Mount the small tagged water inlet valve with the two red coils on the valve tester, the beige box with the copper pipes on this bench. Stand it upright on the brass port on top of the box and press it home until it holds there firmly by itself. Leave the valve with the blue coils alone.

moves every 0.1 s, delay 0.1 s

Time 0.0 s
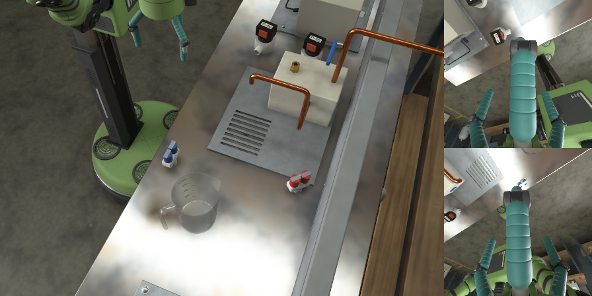C558 R472650408500600500463500407102e414628426 L520669511500600500463500407102e493627574

hold
R496505501500501499500
R490513502499502498500
R481524503499503496500
R472535505498504494500
R464545506498505493500
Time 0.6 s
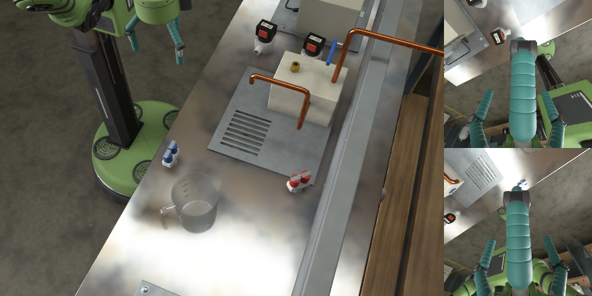C558 R468656408503600499460500408102e404630422 L520669511500600500463500407102e493627574

R460553508498506492500
R460558508498506491500
R462561509498507491500
R468560508498506492500
R475555507498505493500e472575475
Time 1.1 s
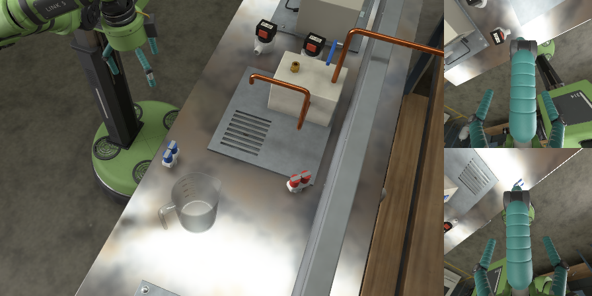C558 R451680411516599494451503413102e381651411 L520669511500600500463500407102e493627574

R481551505498504494500
R490543505498503495500
R496534504e517571480
R500527502499502498500e515550489 Le500500500
R500523500499503499500e506534496 Le500500500
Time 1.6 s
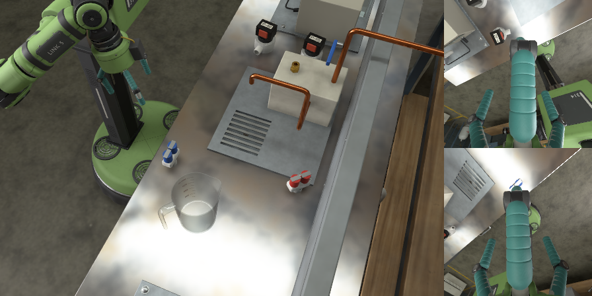C558 R448694412522597492449505414102e382681402 L520669511500600500463500407102e493627574

R499522499499503498500e500527500
R498523499499503498500e498527501
R498522498499503497500e498528502
R503524498499503497500e498527502
R515535495499504495500e498528504
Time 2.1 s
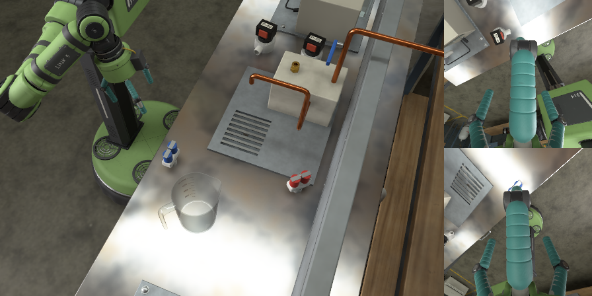C558 R448702412525596490446505416102e382691402 L520669511500600500463500407102e493627574

R529546493498505493500
R543550490497506492500
R553547489497507491500
R560540487497507491500
R564535485497507490500
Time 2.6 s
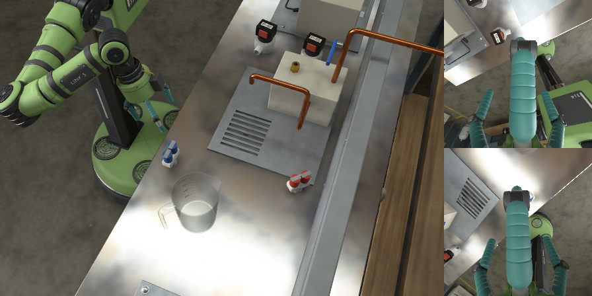C558 R466721408534593485439509421102e382692402 L520669511500600500463500407102e493627574

R567529483496507490500e532408497
R569526483496507490500
R571522484497507490500
R574520485497506489500
R575518485498506489500
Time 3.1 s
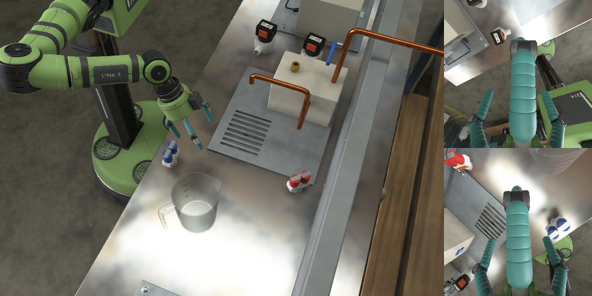C558 R490730402541588477433512427102e400661402 L520669511500600500463500407102e493627574

R575517485497506489500
R574515485497506489500
R574515485497506489487
R574514485497506489500
R573514484497506489500
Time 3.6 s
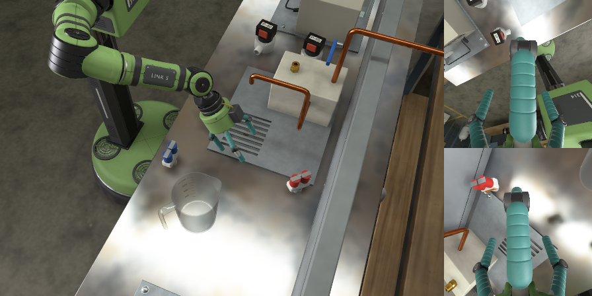C558 R518737397550581470429519432089e428658407 L520669511500600500463500407102e493627574

R567514484497506490500
R559514485498505491500
R546511488498504493500e542516518
R530507492e529508515
hold
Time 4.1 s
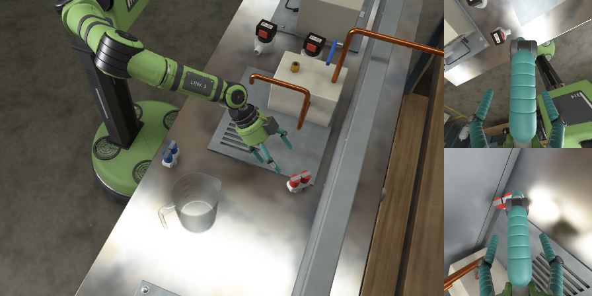C558 R539742392555575465427524437089e447665414 L520669511500600500463500407102e493627574

R507499498499501498500
hold
hold
hold
hold
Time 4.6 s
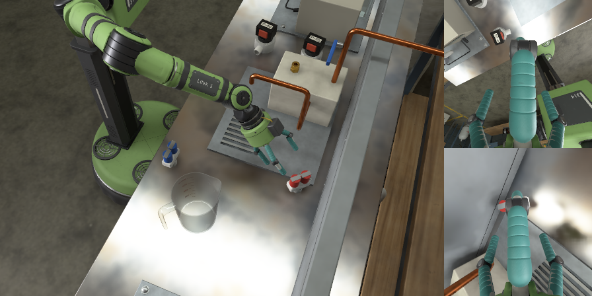C558 R541742392556574464426525437089e448665415 L520669511500600500463500407102e493627574

R491496501
R480491502
R463483502
R451477502
R440473503500501499500
R435471505
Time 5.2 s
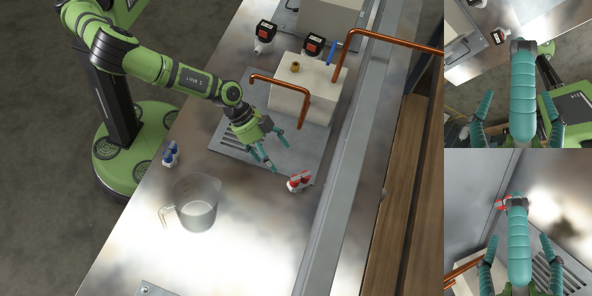C558 R530737392557574464427525437089e435658410 L520669511500600500463500407102e493627574

R431470505
R430469506500501500500
R430468506
R430469506500501500500
R435472505
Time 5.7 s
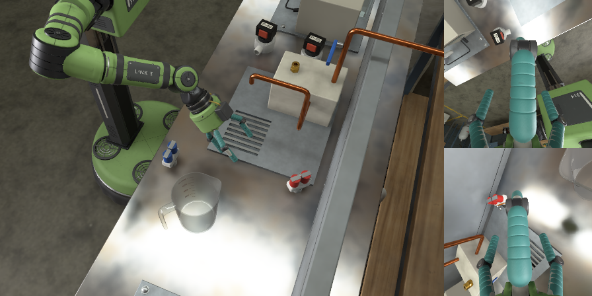C558 R504725393557573462426526438089e403657403 L520669511500600500463500407102e493627574

R442476505e428557496
R454481505e447584495
R465485506e470605497
R475490506e491596500
R481494504e499569503
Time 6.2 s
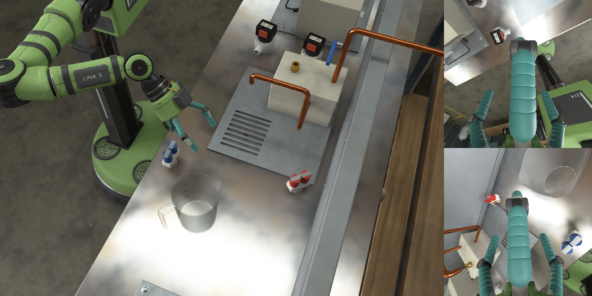C558 R484715394558572463426527438089e383689401 L520669511500600500463500407102e493627574

R487497501e502537504
R492498500500501501500e500516502
hold
hold
hold
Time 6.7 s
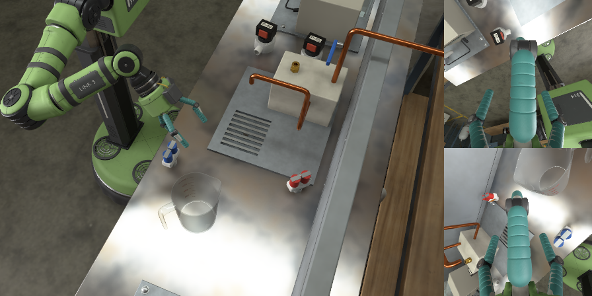C558 R479714395557573462426526438089e383698402 L520669511500600500463500407102e493627574

hold
hold
R500501499
R501502497501501500500e502503500
R504504493502502499500e504507500
R507507489503503498500e507510500
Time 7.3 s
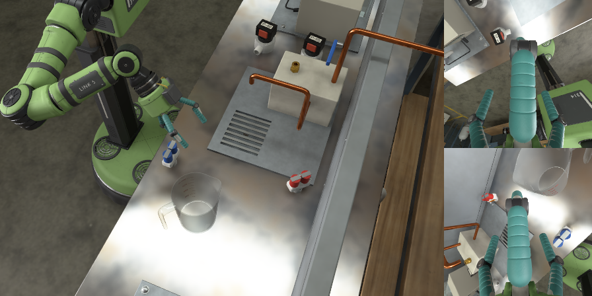C558 R480714394557573462425526439089e384699402 L520669511500600500463500407102e493627574

R511511486503504498500e511516500
R515514484504504498500e515520500
R521517484504504498500e521522500
R527519485504503498500e527523500
R533520488504502498500e532522500
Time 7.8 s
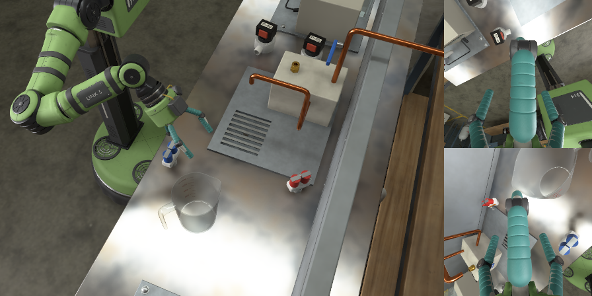C558 R486720388557574463423532445089e390706402 L520669511500600500463500407102e493627574

R538520492e536519500
R543517496501500500500e541515500
R546514500499498501500e543510500
R547510503497497501500e545506501
R545506505496496502500e542502501
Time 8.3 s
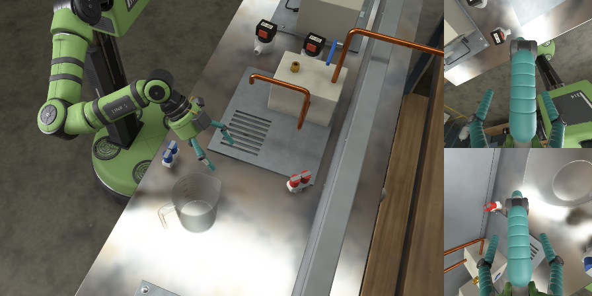C558 R500726386557575465423533445089e406712403 L520669511500600500463500407102e493627574

R541503506495496502500e540499502
R535500506495496502500e533497502
R529498505495497501500e526496502
R521497504496498501500e518495501
R513497503497499500500
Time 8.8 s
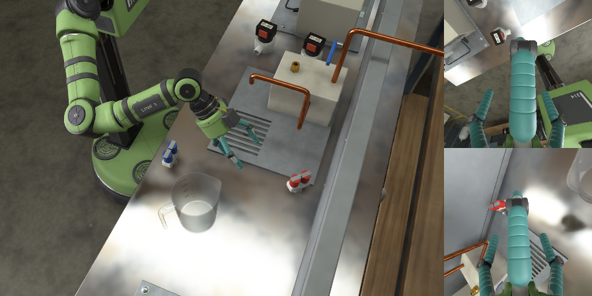C558 R516727389556574463425527440089e419711404 L520669511500600500463500407102e493627574

R506499502
hold
R500500500
hold
hold
R507504500500500500513
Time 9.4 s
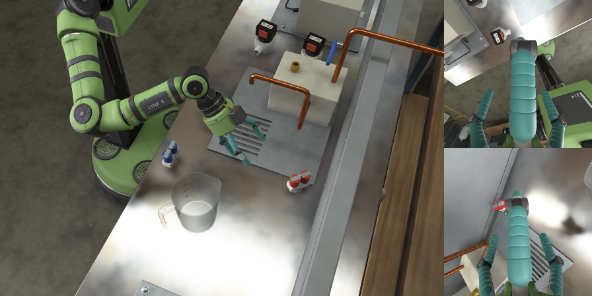C558 R517727389557573462425526439089e420710404 L520669511500600500463500407102e493627574

R514509501
R525516501
R534521501500500500487
R540525500
R544528500
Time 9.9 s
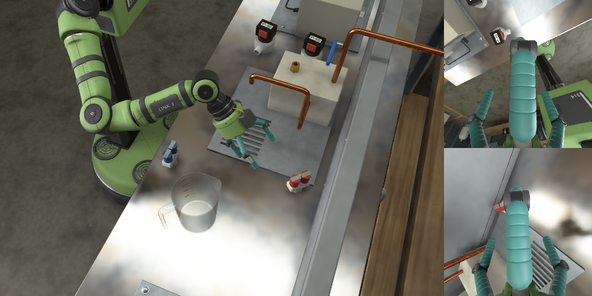C558 R526732390556573462425526439091e428713407 L520669511500600500463500407102e493627574

R543527500
R540525502
R533521503
R527517503
R519513501
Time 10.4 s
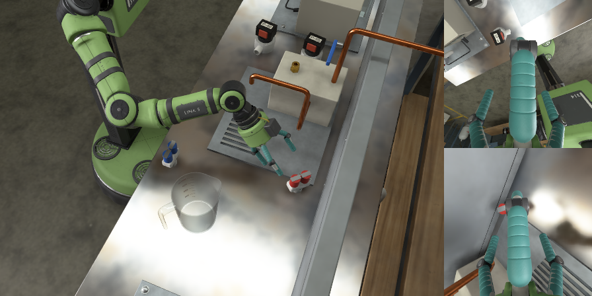C558 R541742391556573462425526439089e441716415 L520669511500600500463500407102e493627574

R512509500
R506505499
hold
hold
hold
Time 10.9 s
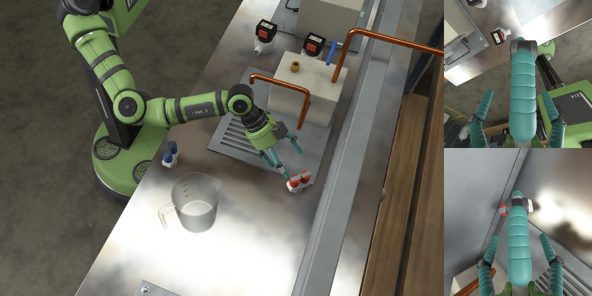C558 R544744391557573462425526439089e443716416 L520669511500600500463500407102e493627574

R505507497
R510514493
R516521489
R520525487
R519525487
R517523489
